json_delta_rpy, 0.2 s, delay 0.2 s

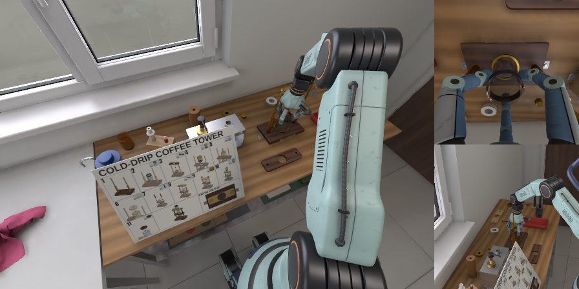R 469 -341 87, 3 2 -100, 50 87 3, 52, tips 0 -37 146, 29 15 146, -28 15 145. Base. Camera 41 181 713, 53 -23 -81, -40 -92 0

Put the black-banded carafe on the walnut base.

{"arm": {"position": {"x": 0.0, "y": 0.0, "z": 3.6}, "grip": 0.26}}
